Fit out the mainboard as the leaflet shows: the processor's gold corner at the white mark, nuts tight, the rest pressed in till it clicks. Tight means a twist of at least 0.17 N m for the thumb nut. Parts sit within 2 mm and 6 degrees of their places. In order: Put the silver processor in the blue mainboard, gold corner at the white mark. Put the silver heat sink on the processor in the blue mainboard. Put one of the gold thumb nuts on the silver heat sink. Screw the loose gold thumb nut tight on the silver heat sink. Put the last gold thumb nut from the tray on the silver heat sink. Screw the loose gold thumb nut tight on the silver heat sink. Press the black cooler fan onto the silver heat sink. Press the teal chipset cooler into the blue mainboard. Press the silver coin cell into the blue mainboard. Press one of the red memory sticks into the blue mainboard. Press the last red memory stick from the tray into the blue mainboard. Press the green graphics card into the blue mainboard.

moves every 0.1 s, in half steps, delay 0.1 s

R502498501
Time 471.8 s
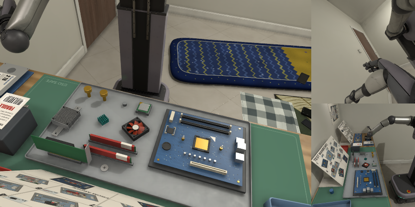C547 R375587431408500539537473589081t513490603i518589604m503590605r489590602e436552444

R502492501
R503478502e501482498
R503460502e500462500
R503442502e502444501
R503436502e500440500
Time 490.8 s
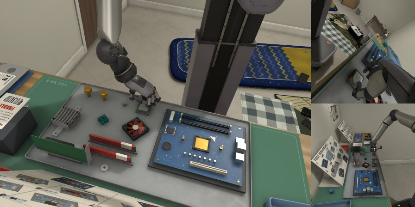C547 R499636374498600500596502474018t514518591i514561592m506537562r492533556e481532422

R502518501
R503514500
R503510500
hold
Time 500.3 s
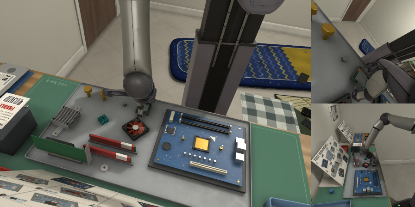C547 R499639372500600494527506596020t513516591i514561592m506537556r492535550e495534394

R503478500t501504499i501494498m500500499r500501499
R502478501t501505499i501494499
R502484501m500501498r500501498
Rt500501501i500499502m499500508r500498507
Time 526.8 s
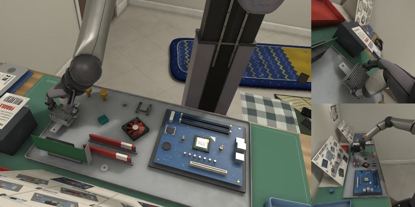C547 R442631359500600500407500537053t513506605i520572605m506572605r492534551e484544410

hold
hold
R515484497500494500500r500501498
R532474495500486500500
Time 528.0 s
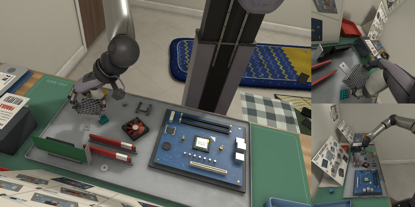C547 R465620354500600500400500499053t513507605i520572605m505572605r492536547e480542422

R600494480498450499500
R600496480498450499500
R600496483498452499500
R600498483500452497500
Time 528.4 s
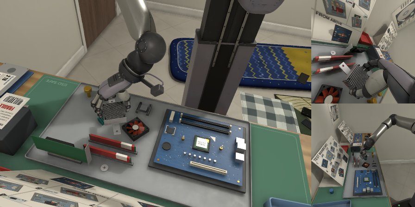C547 R481619351501600500404501471053t513507605i520572605m505572605r492536547e480541421

R600498483501452498500
R602498481501450498500
R602498481500450500500
R602498481498450499500
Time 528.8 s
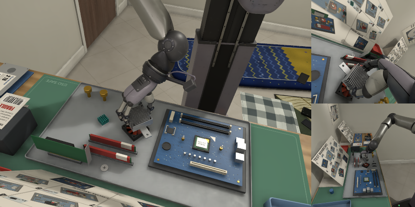C547 R498619348501600501416501446053t513507605i520572605m505572605r492536547e482538416

R600500483498452499500e518490461
R600502483500452497500
R600502483500452497500
R602504481500452497500
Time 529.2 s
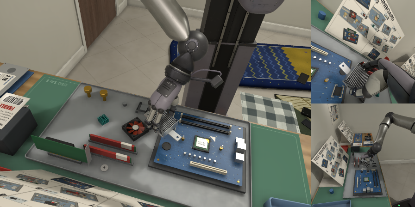C547 R514620344501600501434501425053t513507605i520572605m505572605r492536547e485536409

R599506481498452499500
R592508484498454499500
R581510485498460499500t500518498
R568512488500468497500
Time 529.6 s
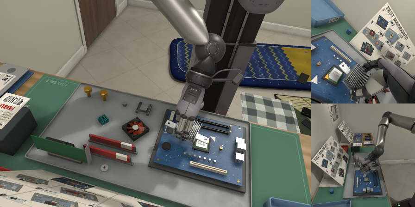C547 R530621341502600501457502410053t513507605i520572605m505572605r492536547e490534401

R550518491500476497500
R534522496
R517516498500492500500
hold
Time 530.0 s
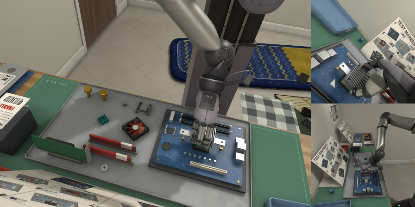C547 R540624339503600501472502404053t512507605i520572605m505572605r492536547e495534395

hold
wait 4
R503500502
R503502502497500500500
R503504502
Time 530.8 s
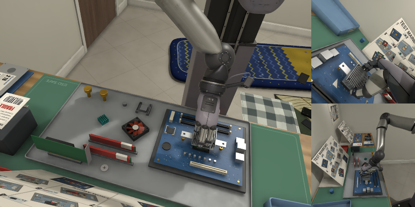C547 R540625339503600501473502404053t512507605i520572605m505572605r492536547e495534394

R503504502
R500504503
R502504501
R502506501
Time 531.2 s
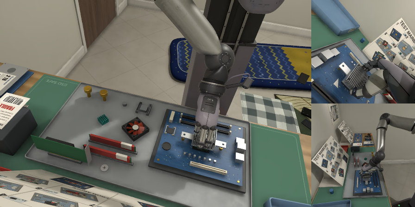C547 R540626339503600500473501404053t512507605i520572605m505572605r492536547e495535394

R502510501
R502512501e497512500
R502512501
R502508501
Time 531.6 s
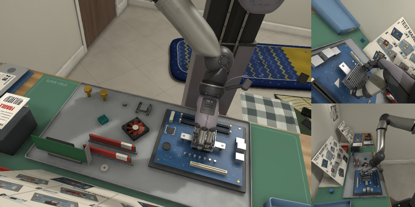C547 R540628339503600500473501404053t512507605i520572605m505572605r492536547e496536393

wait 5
Rt500513499i500493500m500493499
Rt500504500i500498500m500497500
Rt500499500i500501500m500501500
Rt500498500i500502500m500502500
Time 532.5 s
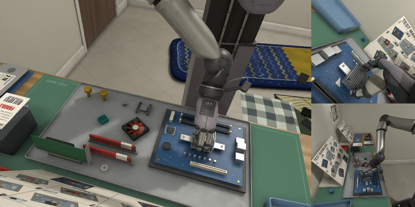C547 R540629339503600500473501404056t512505604i520573605m505573605r492536547e496537393

Rt500497500i500504500m500504500
Rt500496500i500504500m500504500
Rt500494500i500506500m500506500r500499504
hold
Rr500499504
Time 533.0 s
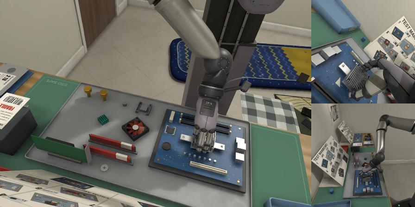C547 R540629339503600500473501404066t512500605i520579605m505579605r492535549e496537393

Rr500499505
hold
Rr500499504
Rr500500502
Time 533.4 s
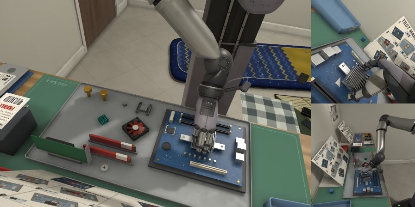C547 R540629339503600500473501404070t512498604i520580605m505580605r492534554e496537393

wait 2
R496484505498492503500
R490470510495486506500
R480454515490476510500
R473452522487468513500
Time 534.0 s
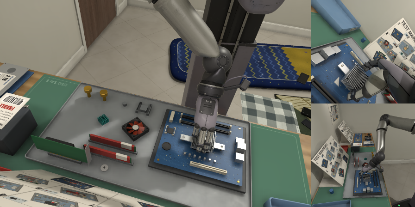C547 R540627340501600499476499403070t512498604i520580605m505580605r492534556e494536395

R467458525486462517500
R463470527485460522500t501504500i500496500m500496500
R462484529489458524500t501512500i500488500m500488500
R459492529490458525500e460516576
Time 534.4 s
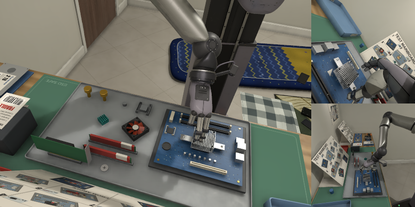C547 R534620343493599491496491400069t512499605i520580605m505580605r492534556e487534405

R456496529492458527500t500511500i500489500m500488500
R455498531493458528500t500501500i500499500m500499500
R454500532498460529500t500507500i500497500m500497500r500500499
R457500532499458530500t500503500i500496500m500496500r499500500e482504568
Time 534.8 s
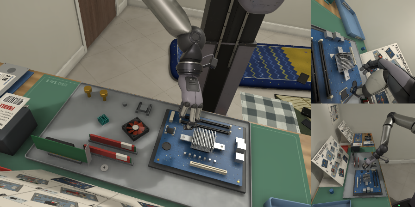C547 R526619348482597483522487403044t513510605i520567606m505567605r492534556e481537418

R454502532504460531500t500504500r499500500e496464538
R450502531506460531500i500498500m500499500r500500501e511424509
R441502535512462530500t500509499i500496499m500496499r500500499e524400489
R435502537516462528500t500502500i500498500m500498500r501500500
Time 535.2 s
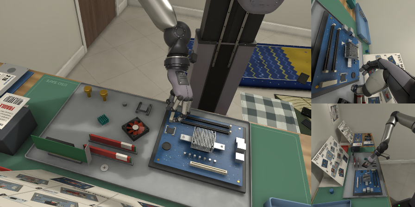C547 R518620353470593477546493411037t513514605i520564606m505564605r491534555e480534426

R429502541520462526500t500507499i500496499m500496499r500500499
R425502543524462521500t500497500i500501500m500501500r500500501
R420504546528462517500i500502500
R415504550533464510500
